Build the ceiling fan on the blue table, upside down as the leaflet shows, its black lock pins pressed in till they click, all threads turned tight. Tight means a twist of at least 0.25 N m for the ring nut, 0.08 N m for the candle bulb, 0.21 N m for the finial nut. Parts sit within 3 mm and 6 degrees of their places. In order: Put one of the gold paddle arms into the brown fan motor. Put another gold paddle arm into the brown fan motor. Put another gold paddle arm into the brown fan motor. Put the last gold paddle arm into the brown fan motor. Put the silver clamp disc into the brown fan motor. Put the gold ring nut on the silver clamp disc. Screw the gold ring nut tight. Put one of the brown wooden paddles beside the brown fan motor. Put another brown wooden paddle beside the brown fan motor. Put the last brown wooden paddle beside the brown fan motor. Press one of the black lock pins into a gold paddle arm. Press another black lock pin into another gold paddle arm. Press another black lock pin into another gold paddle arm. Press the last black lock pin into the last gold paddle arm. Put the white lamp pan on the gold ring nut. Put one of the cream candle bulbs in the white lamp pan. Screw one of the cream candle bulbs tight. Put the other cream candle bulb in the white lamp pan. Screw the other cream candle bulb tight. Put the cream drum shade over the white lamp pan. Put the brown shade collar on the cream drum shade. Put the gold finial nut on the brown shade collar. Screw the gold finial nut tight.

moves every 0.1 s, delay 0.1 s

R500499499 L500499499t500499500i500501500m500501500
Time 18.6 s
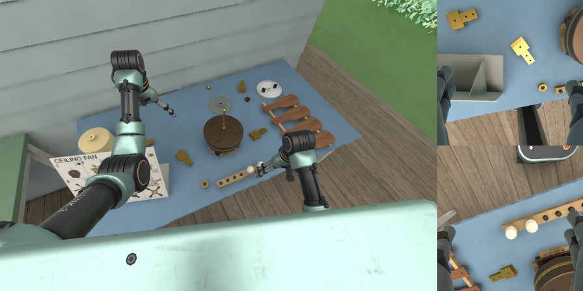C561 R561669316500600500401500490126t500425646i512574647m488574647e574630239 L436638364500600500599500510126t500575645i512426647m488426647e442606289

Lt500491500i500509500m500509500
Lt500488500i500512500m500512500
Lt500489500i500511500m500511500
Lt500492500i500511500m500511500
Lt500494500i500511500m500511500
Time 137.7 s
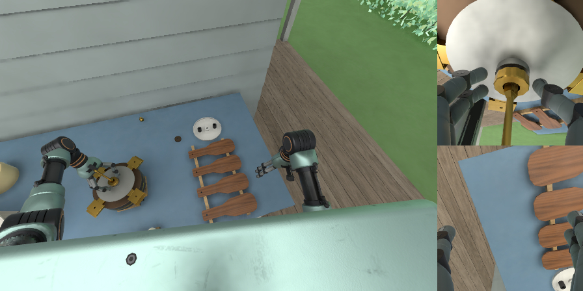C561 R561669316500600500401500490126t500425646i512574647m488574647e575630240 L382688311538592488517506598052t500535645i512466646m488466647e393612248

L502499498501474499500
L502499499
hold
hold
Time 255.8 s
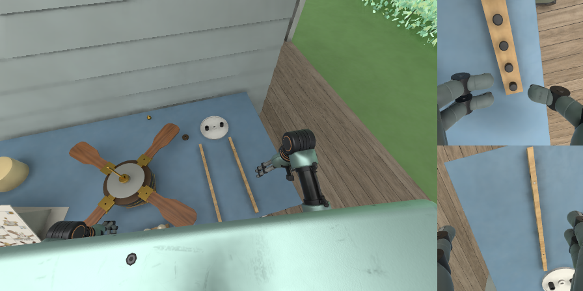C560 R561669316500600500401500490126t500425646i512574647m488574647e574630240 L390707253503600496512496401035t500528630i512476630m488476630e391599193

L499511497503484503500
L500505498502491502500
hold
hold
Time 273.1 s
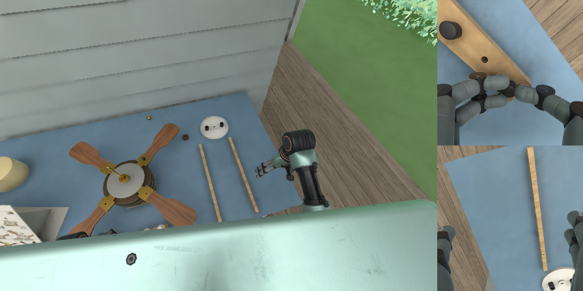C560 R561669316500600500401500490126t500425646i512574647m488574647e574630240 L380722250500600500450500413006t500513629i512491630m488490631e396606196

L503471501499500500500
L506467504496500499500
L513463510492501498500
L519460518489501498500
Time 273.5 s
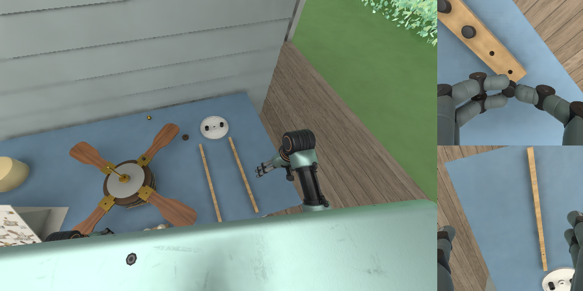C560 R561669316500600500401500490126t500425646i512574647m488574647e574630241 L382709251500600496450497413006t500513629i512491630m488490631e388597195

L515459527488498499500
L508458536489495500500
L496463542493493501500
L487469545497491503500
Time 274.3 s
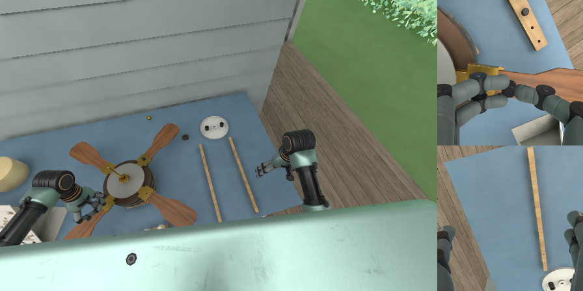C560 R561669316500600500401500490126t500425646i512574647m488574647e574630240 L376682285499598482469483407006t500513629i512491630m488490631e384605220

L468497545508488505500
L471500547509488504500
L479505551510488502500
L489509553510488500500
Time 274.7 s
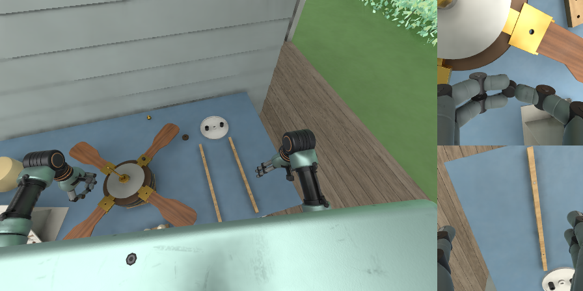C560 R561669316500600500401500490126t500425646i512574647m488574647e575630240 L363681306496600493487493401006t500513629i512491630m488490631e388610237

L503512550509491499500
L512512545508494498500
L514510533506496499500
L512508523504498500500
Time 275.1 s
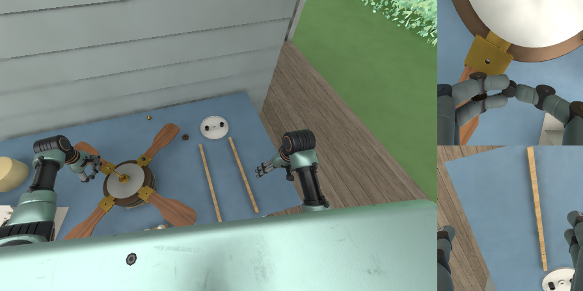C561 R561669316500600500401500490126t500425646i512574647m488574647e575630239 L364687326500600504500504400006t500513629i512491630m488490631e396613253

L507504511502499500500
hold
L500499499501500500500
hold
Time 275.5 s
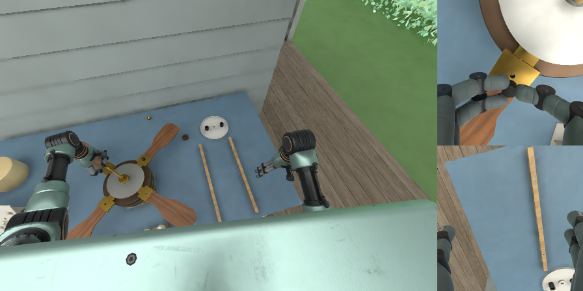C561 R561669316500600500401500490126t500425646i512574647m488574647e574630240 L366689331500600507501507400006t500513629i512491630m488490631e398613256

Lt500493497i500507497m500509495
L501501498t500487493i500511494m500513491
L501504498t500482488i500515490m500517487
L501505498501500500500
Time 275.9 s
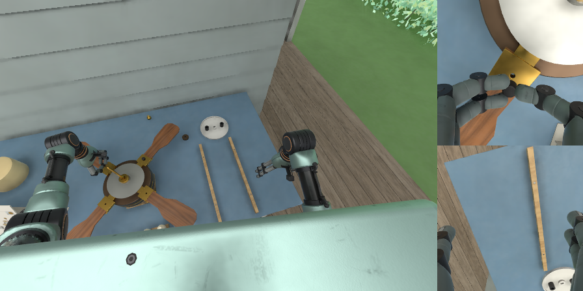C561 R561669316500600500401500490126t500425646i512574647m488574647e575630240 L366689331500600507501507400006t500513629i512491631m488490631e398613256

L500504498t500481488i500516490m500518487
L500504498
L500504499
L501504499
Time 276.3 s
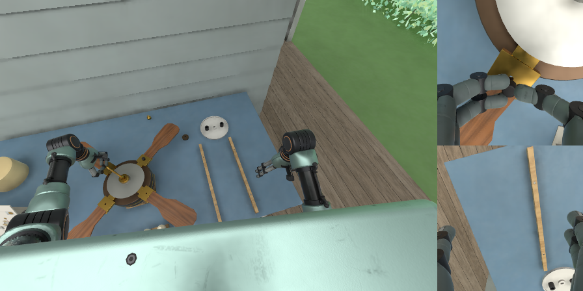C561 R561669316500600500401500490126t500425646i512574647m488574647e575630240 L366692331500600508501508400005t500513630i512491631m488490631e399613256

L501503499
L501502499
L500501499
L500502499
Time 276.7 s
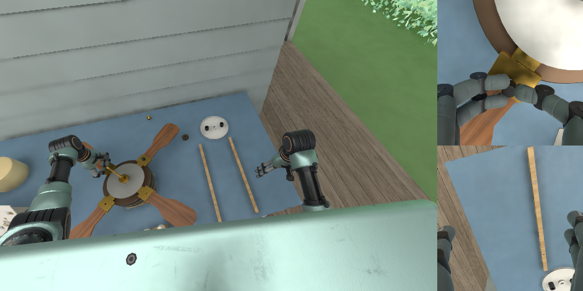C561 R561669316500600500401500490126t500425646i512574647m488574647e574630240 L366693331500600508501508400005t500513630i512491631m488490631e399613257

L500503499
L500504499
L500504499
L500499499
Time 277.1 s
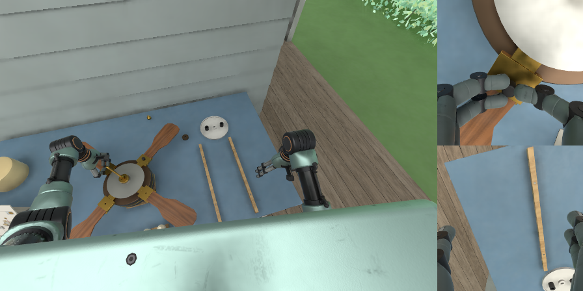C560 R561669316500600500401500490126t500425646i512574647m488574647e574630240 L366694331500600508501508400005t500513630i512491631m488490631e399613257

hold
hold
hold
hold
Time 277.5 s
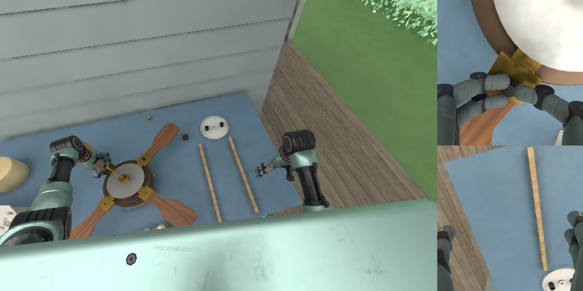C561 R561669316500600500401500490126t500425646i512574647m488574647e574630240 L366694331500600508501508400005t500513630i512491631m488490631e399613257

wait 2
L500501499
L500504499
L500506499
L500508499
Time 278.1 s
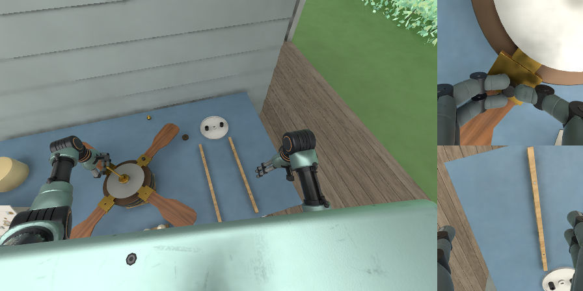C560 R561669316500600500401500490126t500425646i512574647m488574647e574630240 L365695331500600508501508400005t500513630i512491631m488490631e399613258

L500509499
L500509499500500500500
L500508499
L500508499
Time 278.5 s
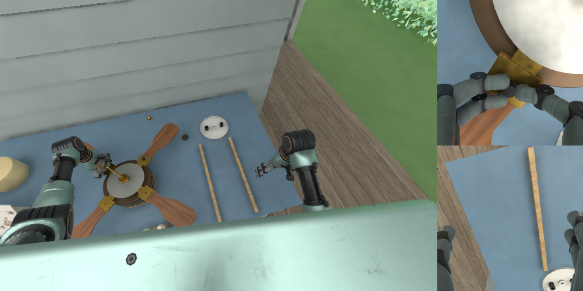C560 R561669316500600500401500490126t500425646i512574647m488574647e574630241 L365696331500600509501509400005t500513630i512491631m488490631e399613259

L500509499i500516489m500519486
hold
L500510499t500481486i500516490m500518489
L500511499
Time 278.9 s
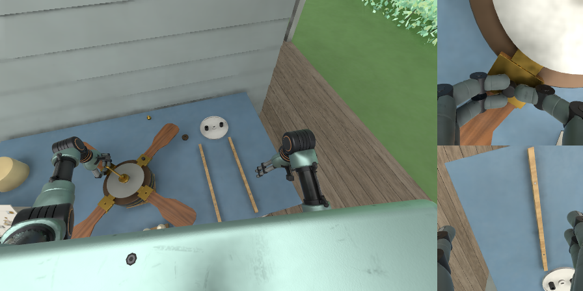C560 R561669317500600500401500490126t500425646i512574647m488574647e573630241 L365696332499600509501509400005t500513629i512491630m488490631e399613260

hold
hold
L498502501500500500500t500481487i500515491m500517490
L499503500t500491495i500508496m500508496
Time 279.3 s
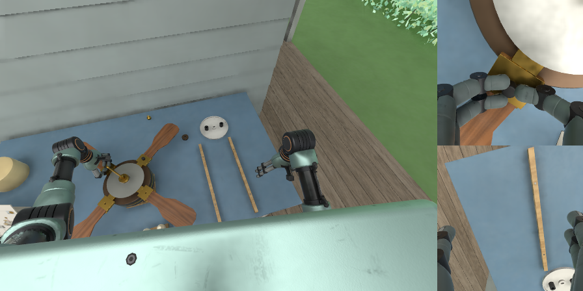C560 R561669316500600500401500490126t500425646i512574647m488574647e573630241 L365696332499600509501509400005t500513629i512492630m488490631e399613259

L500505499499500499500t500500499i500500499m500500499
Lt500502500i500498500m500498500
L500503498500500500500t500503500i500497500m500496500
L500499498t500504500i500495501m500495500
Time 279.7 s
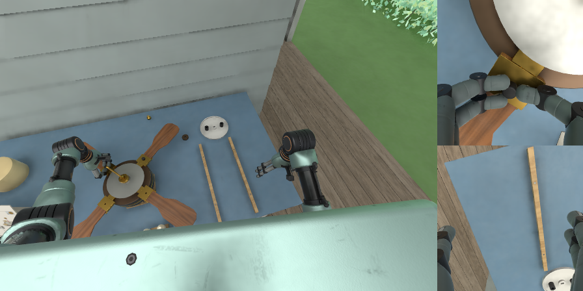C561 R561669316500600500401500490126t500425646i512574647m488574647e574630240 L366697331500600508501508400008t500515628i512491629m488489631e400613259

L500495498t500509501i500488501m500490500
L500485497t500512501i500485501m500488500
L500473495499500500500t500507501i500490500m500491500
L498463485497499499500t500502500i500495500
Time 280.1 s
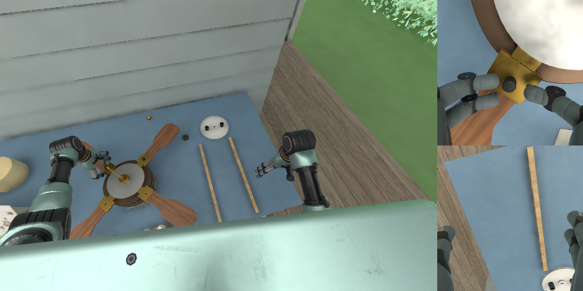C561 R561669316500600500401500490126t500425646i512574647m488574647e575630240 L366690330499600508501508400032t500526629i512477631m488478630e398613254

L496461473494498497500
L494470458490499498500
L496485448488501500500
L504496443488503501500
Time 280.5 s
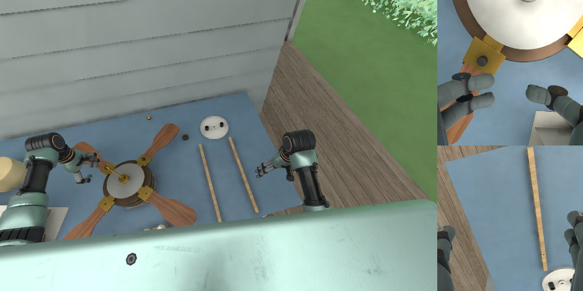C561 R561669316500600500401500490126t500425646i512574647m488574647e575630240 L364679313500600495502495400032t500525629i512476630m488476630e389610241

L513501443488505502500
L523504444489506502500
L531507449491506501500
L535510453493505500500
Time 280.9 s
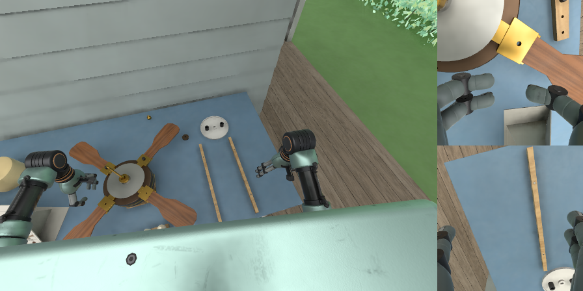C560 R561669316500600500401500490126t500425646i512574647m488574647e575630240 L372680290496598480494480402032t500525629i512476630m488476630e386607224

L538513454495504499500
L537518457
L536524460501499498500
L533531462504494498500
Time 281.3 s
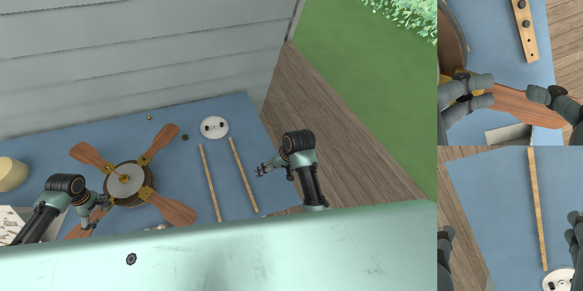C560 R561669316500600500401500490126t500425646i512574647m488574647e574630240 L388689271497597477491477403032t500525629i512476630m488476630e390607209

L529537465507489499500
L523541469511484500500
L515540475513480501500
L509532481511481501500
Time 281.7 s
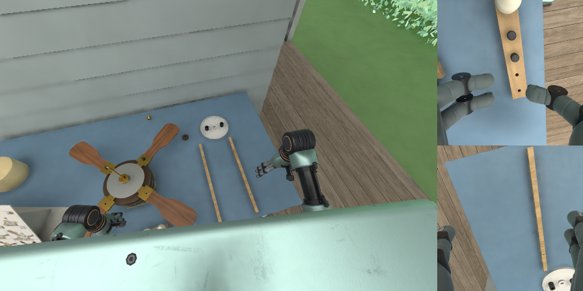C560 R561669316500600500401500490126t500425646i512574647m488574647e574630241 L398706258501600491513491401032t500525629i512476630m488476630e399608195

L506523487509486501500
L503512493505492500500
hold
hold
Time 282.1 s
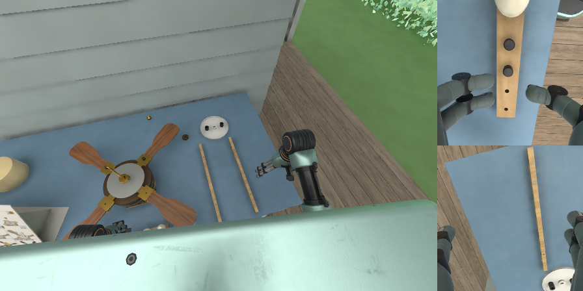C560 R561669316500600500401500490126t500425646i512574647m488574647e574630241 L399712255501600499527499404032t500525629i512476630m488476630e403608191

hold
L500513501501501501500
L500527502
L501530501
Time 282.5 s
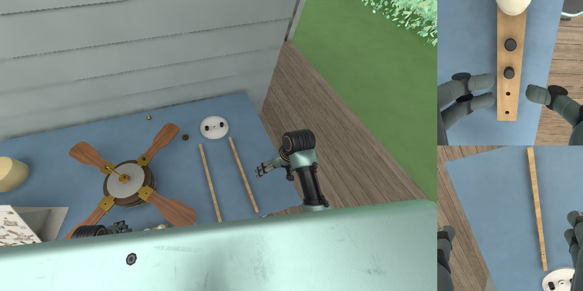C560 R561669316500600500401500490126t500425646i512574647m488574647e574630241 L399718255500600500526500404032t500525629i512476630m488476630e407612193

L501525501
L501514500
hold
L500499499
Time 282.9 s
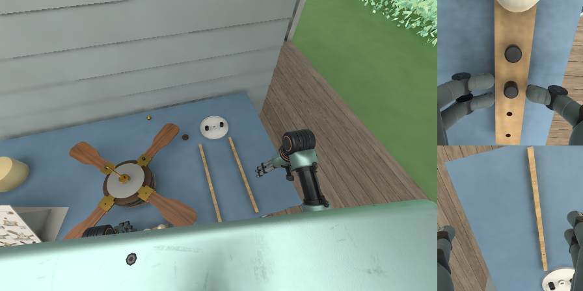C560 R561669316500600500401500490126t500425646i512574647m488574647e574630240 L399725256500600500526500403032t500525629i512476630m488476630e411616196

L500499499
Lt500495500i500504500m500504500
L500499499500499501500i500505500m500505500
L500499498i500505500m500505500
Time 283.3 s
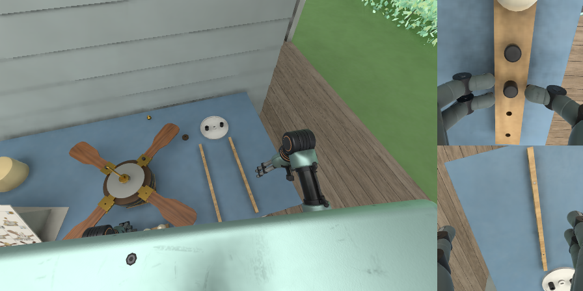C560 R561669316500600500401500490126t500425646i512574647m488574647e574630240 L399725256500600500527500404026t500522629i512479630m488479630e411616196

Lt500497500i500505500m500505500
Li500505500m500505500
Lt500498500i500505500m500505500
Lt500497500i500505500m500505500
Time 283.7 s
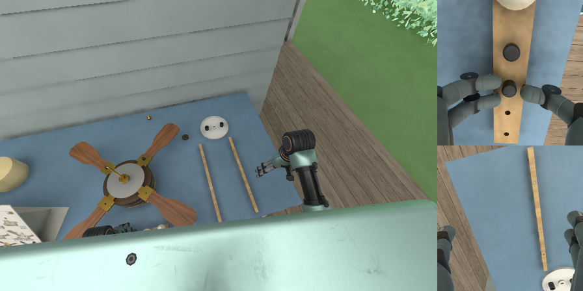C560 R561669316500600500401500490126t500425646i512574647m488574647e574630240 L399725255499600500527500404017t500519629i512484631m488485630e411615196

Lt500496500i500505500m500505500
Lt500496500i500505500m500505500
Lt500496500i500505500m500505500
Lt500496500i500505500m500505500
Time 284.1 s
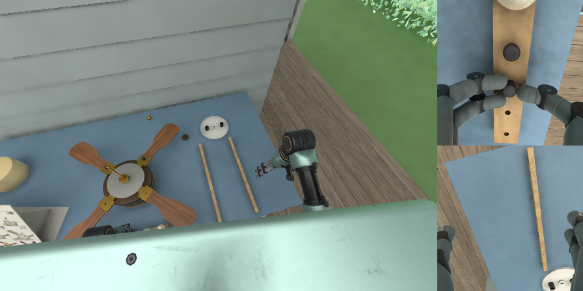C560 R561669316500600500401500490126t500425646i512574647m488574647e574630240 L399725255499600500527500404008t500515630i512489631m488490631e411615196

Lt500501500i500500499m500505500
Lt500499499i500502499m500501499
Lt500496497i500504498m500502498
Lt500494497i500504498
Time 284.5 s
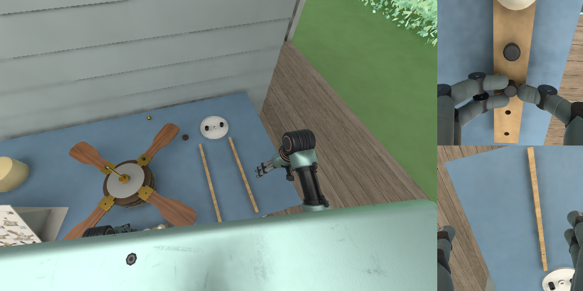C560 R561669316500600500401500490126t500425646i512574647m488574647e574630240 L399725255499600500527500404007t500515630i512490631m488492631e411615196

Lt500495497
Lt500495498i500505498m500504498
hold
hold
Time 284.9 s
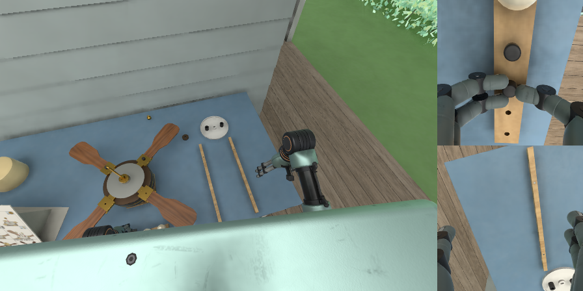C560 R561669316500600500401500490126t500425646i512574647m488574647e574630240 L399725255499600500527500404006t500514629i512490631m488491631e411615196

L501498499
L501497499
L500494499
L500491499
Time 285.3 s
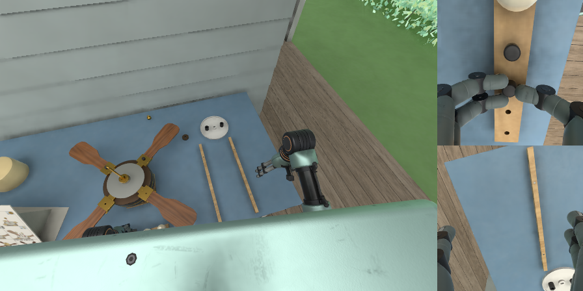C560 R561669316500600500401500490126t500425646i512574647m488574647e574630240 L399724255499600500527500404006t500513629i512490631m488491631e410615195

L500484499
L501477499
L501471501
L500467503499501500500
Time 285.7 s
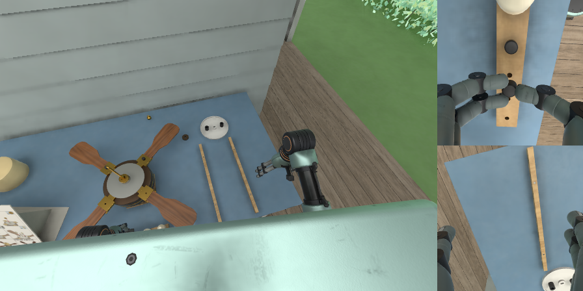C560 R561669316500600500401500490126t500425646i512574647m488574647e574630240 L399715256499600500527500404006t500513629i512490631m488491631e405610192

L499462508497502499500
L498458515495503499500i500506496m500505497
L492458525496502500500t500495498i500507496
L485462534498499502500t500494497m500506496
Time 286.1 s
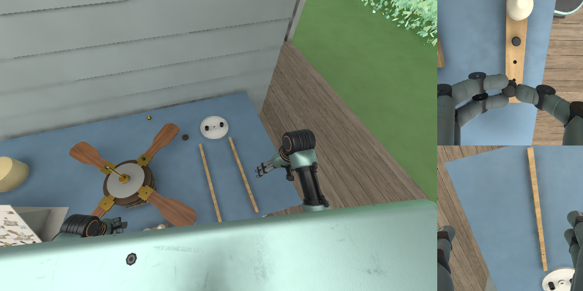C560 R561669316500600500401500490126t500425646i512574647m488574647e574630241 L397697262499600495524495403006t500514629i512490631m488491631e393602195

L477469539501495503500
L471476541504492504500t500495498m500505497
L469487539507487502500t500496499i500506497m500504498
L471497534508484500500
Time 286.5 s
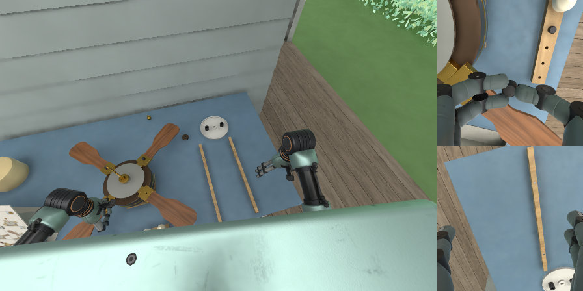C560 R561669316500600500401500490126t500425646i512574647m488574647e574630240 L387688277495600498533500406006t500514629i512490631m488491631e385600204

L476501526507486499500t500496498
L483501518506490499500m500504497
L492500509503494500500
hold
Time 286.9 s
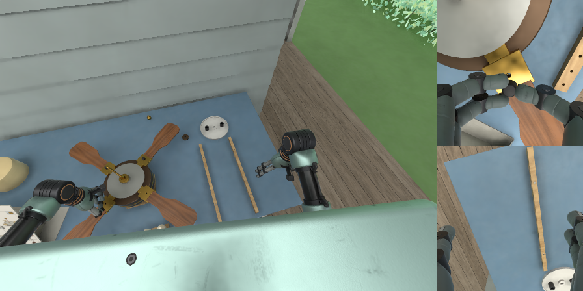C560 R561669316500600500401500490126t500425646i512574647m488574647e575630240 L378688288497600506551507414006t500514629i512490631m488491631e383601211

L501499499
hold
L500500499t500495498i500507496m500505497
L500502499501500501500t500491495i500510494m500509495
L500503499t500487492i500513491m500512492
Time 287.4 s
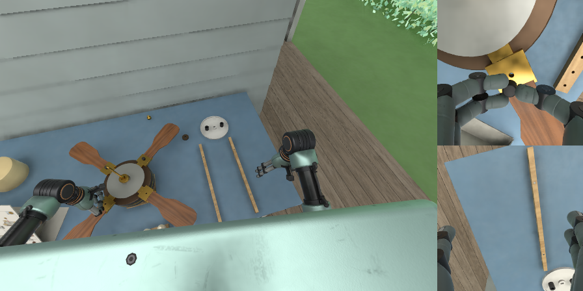C560 R561669316500600500401500490126t500425646i512574647m488574647e574630240 L378689289496600506551507414006t500514629i512490631m488492631e383601211

L501504499
L501505499t500486492i500514491
L501505499m500511493
L501504499
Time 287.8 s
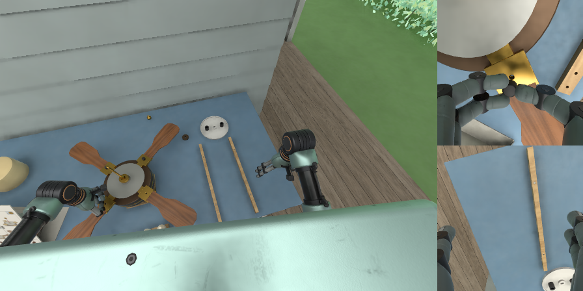C560 R561669316500600500401500490126t500425646i512574647m488574647e574630240 L377691289496600507551508414005t500513629i512490631m488493630e385603211

L501504499
L501503499
L500502499
L500502499
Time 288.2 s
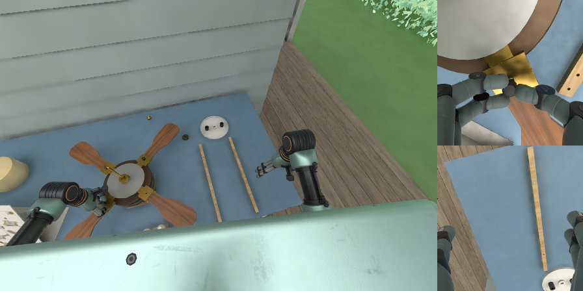C560 R561669316500600500401500490126t500425646i512574647m488574647e574630240 L378693289496600507551508414005t500513630i512490632m488493630e387605211

L501502499
L500499499t500485490i500516489m500511493
Lm500512493
hold
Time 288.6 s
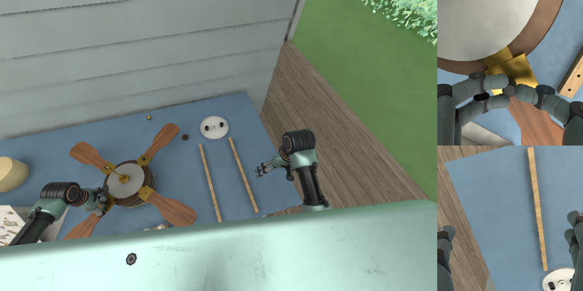C560 R561669316500600500401500490126t500425646i512574647m488574647e574630240 L377693289496600507551508414005t500513630i512490632m488493630e387605211

hold
hold
hold
Lt500486492i500515490m500510494
hold
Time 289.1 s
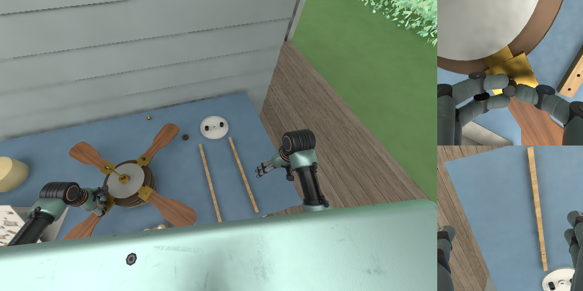C560 R561669316500600500401500490126t500425646i512574647m488574647e574630240 L377693289496600507551508414005t500513630i512490632m488493630e387605211

L499499500
L498500499
L499500498t500485490i500516489m500511493
L499499497t500483489i500518488m500513492
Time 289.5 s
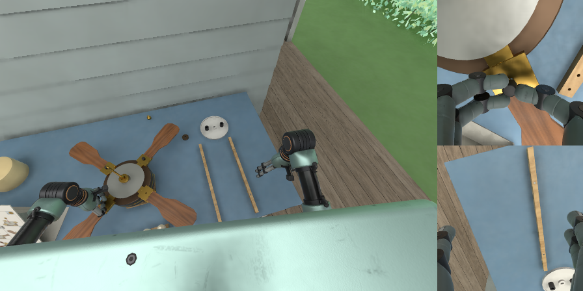C560 R561669316500600500401500490126t500425646i512574647m488574647e574630240 L377693289496600507551508414005t500513630i512490632m488493631e386605211

L500500497t500481487i500519486m500514491
L501500497
L502500497t500482488i500519487m500513492
L502500498t500481487i500520486m500514491
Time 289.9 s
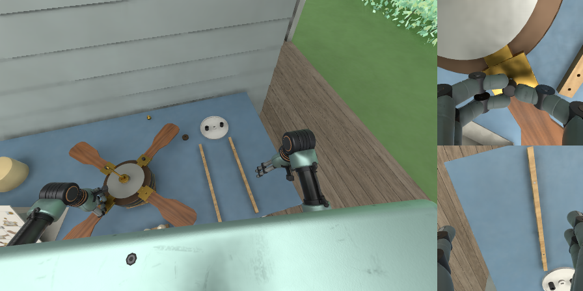C561 R561669316500600500401500490126t500425646i512574647m488574647e574630240 L378693288496600507551509414005t500513630i512490632m488493630e386605210

L503500499
L502500500
L502499501i500520485
L501499501
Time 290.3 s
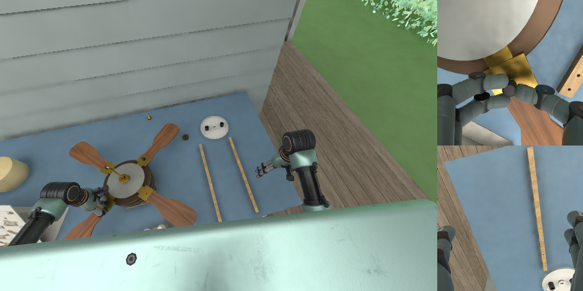C560 R561669316500600500401500490126t500425646i512574647m488574647e575630240 L378693289496600507551508414005t500513630i512490632m488493630e387605211

L500499501501500500500
L499500501
L498499500
L498499499
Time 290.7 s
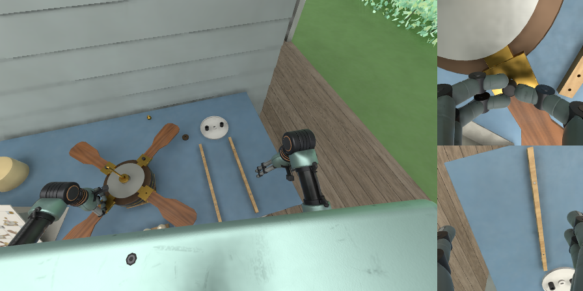C560 R561669316500600500401500490126t500425646i512574647m488574647e574630241 L377693289496600507551509414005t500513630i512490632m488493631e386605211

hold
L500500499
L501500499
hold
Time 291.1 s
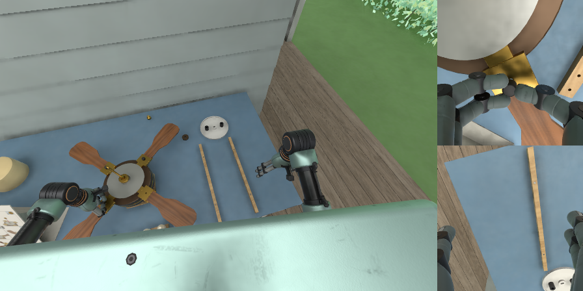C560 R561669316500600500401500490126t500425646i512574647m488574647e574630240 L377693289496600508551509414005t500513630i512490632m488493631e387605211

Lt500483488i500518486m500512492
Lt500487491i500516488m500509494
hold
L501498499m500509495
L501495499
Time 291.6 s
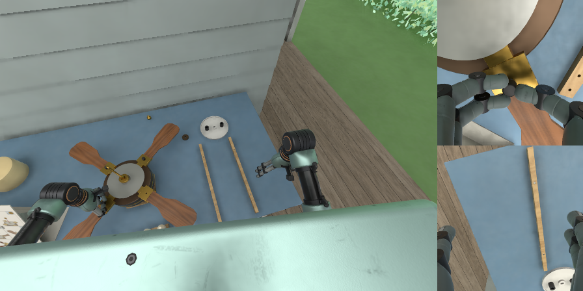C560 R561669316500600500401500490126t500425646i512574647m488574647e574630240 L378693289496600508551509414005t500513630i512490632m488493630e387605211

L500493499
L500495499
L501497499
hold
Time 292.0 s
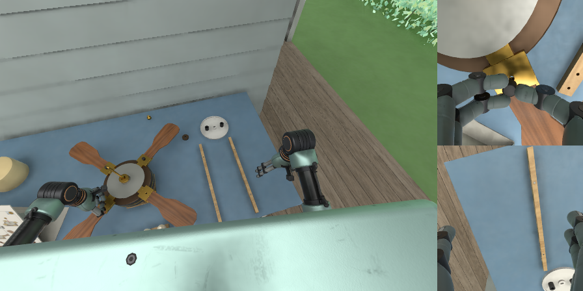C560 R561669316500600500401500490126t500425646i512574647m488574647e574630240 L377691288496600508551509414005t500513630i512490632m488493630e385603211

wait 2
L500500500
L500502500500499500500
L501503499
L501504499
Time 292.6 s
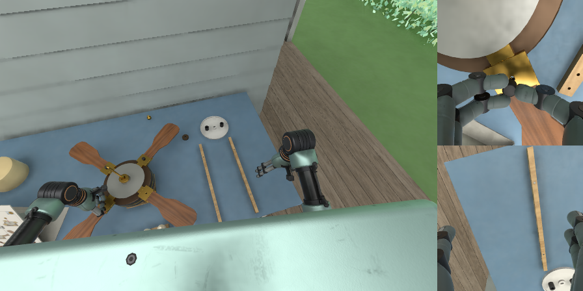C560 R561669316500600500401500490126t500425646i512574647m488574647e574630240 L377692289496600508551509415005t500513630i512490632m488493630e386604211

L501504499
L501503499
L500503499t500484490i500517487m500510495
L500503499t500483489i500519486m500511494
